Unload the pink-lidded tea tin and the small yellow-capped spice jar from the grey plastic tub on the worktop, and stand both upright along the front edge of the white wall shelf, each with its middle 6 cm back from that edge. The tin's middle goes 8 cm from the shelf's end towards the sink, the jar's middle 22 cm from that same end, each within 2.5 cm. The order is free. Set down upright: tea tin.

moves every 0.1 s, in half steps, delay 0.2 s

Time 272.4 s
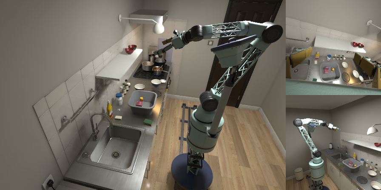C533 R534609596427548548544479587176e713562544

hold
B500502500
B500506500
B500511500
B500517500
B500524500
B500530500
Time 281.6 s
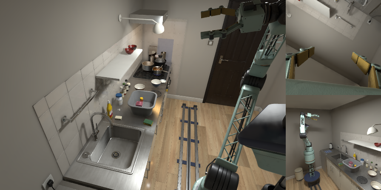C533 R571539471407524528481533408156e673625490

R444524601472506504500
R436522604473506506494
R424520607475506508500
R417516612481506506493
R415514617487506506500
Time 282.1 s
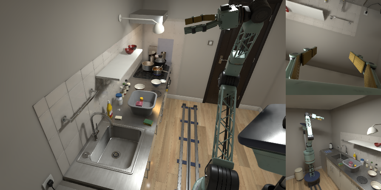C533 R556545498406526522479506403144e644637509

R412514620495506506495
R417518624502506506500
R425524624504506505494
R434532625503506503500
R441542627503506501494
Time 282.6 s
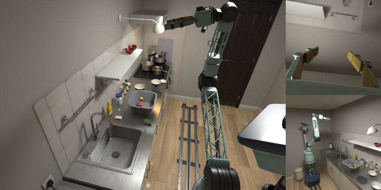C533 R535550529405524520479499402126e616647519

R445550626502506499500
R447558625501506497495
R448566621502506493500
R449572619502508493495
R448576615501508491500
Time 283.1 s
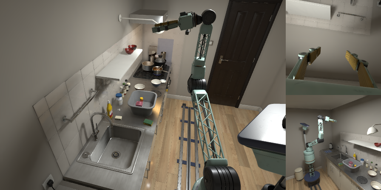C533 R520564561406527520479499402115e601657523

R446582611499506490496
R447588605499506490500
R447594600500506487500
R448602596500508485500
R452606588499506484496
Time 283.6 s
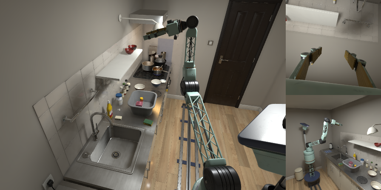C533 R507586589408535519479499402106e589664524

R457612585501506483500
R462618581501506483500
R467622575498506482500
R472626572498506480500
R479628567498504480500
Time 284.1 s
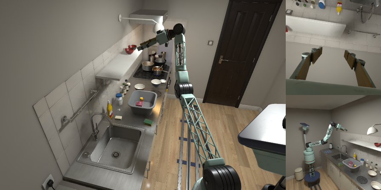C533 R495615610414548518478499402102e579670525

R484632562499504477500
R491636559499504477500
R498636553499504475500
R511640549498504473500
R523640541497504470500
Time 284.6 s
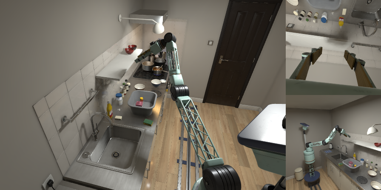C533 R491650625424563517478499403102e573676525

R540638534496504466500
R550634526494502462500
R560636523493502463500
R562634525493502463500
R556634531496502466500
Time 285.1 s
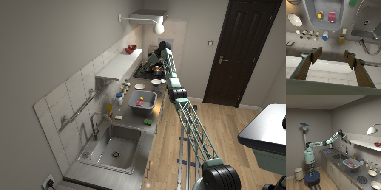C533 R501686633443581513477499403102e570680525

R540632536497502471500
R524612537500502479500
R509576531
R503532518
R500508515e494476495
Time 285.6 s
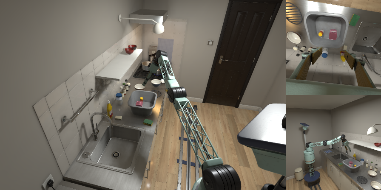C533 R509716640459591508477498403102e569676524

Re498470494
hold
hold
R499506503
R502508499500500500500e498508501
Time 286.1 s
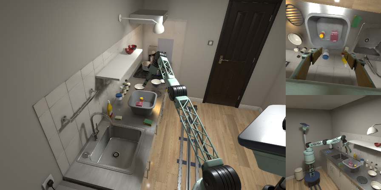C533 R509718642460591510476500403102e569673523

R501524502e501500496
R499530496e502504493
R501538502e500544500
R499554503e497568505
R501556497e497590509
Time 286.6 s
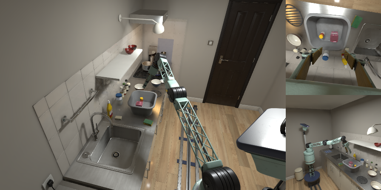C533 R509724642460591510476500403102e569680523

R500554500e498580507
R498552501e499554503
R501538496e501530497
R502538499e501534497
R500546500e500542500
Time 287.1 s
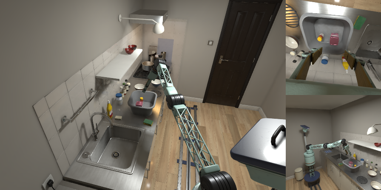C533 R510736642460591510476500403102e569697525

R500542500e499540498
R500542500e500544500
R500542500e500542500
R500542500e500540500
R500542500e500542500
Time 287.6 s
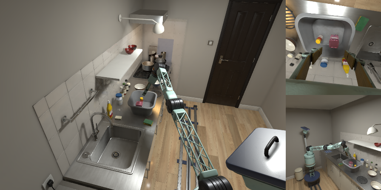C533 R510748642460591510476500403102e569708525

R500536500e499536498
R500540500e499538498
R499542498e499542498
R500546500e500546500
R500546500e500542500
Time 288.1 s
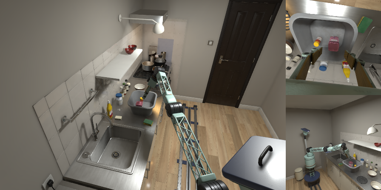C533 R510758642460591510476500403102e569718525

R502542499e500542500
R500542500e500542500
R498544501e499538498
R500538500e499524496
R500532500e500510494
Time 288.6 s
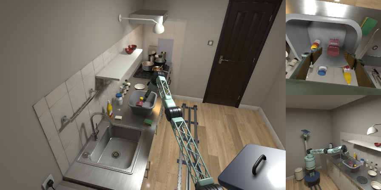C533 R509770642460591510476500403102e569729525

R502520499e501498491
R500508500e501500496
Re497502499
hold
hold
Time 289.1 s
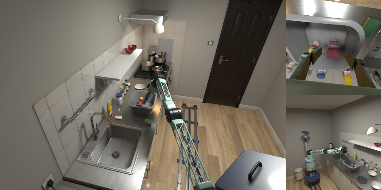C533 R510774642460591510476500403102e569730523

R496516501500500500512
R492534502499498498500
R487560504499494498500
R481568500499492498500
R475582506
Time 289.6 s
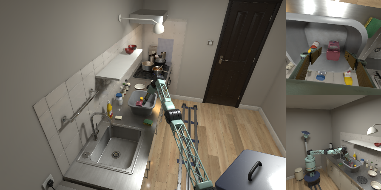C533 R508781642461591509478500402114e568733524

R465590509500498500480e484530501
R469582508e484492497
R475568506502500499500e486488496
R482548510e488500495
R488536508e491504499
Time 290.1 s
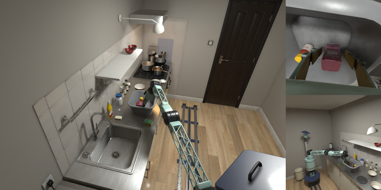C533 R501801643461592507481499402094e564738524

R493514504
R497504503
hold
R501498502500500500464
Re500500500
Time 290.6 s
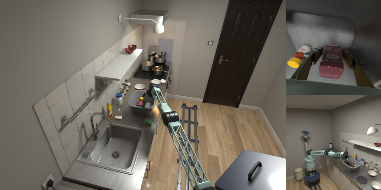C533 R499806644461592508480500402094e563739524

Re501488497
Re501488497
Re499500498
Re499502498
Re499500498
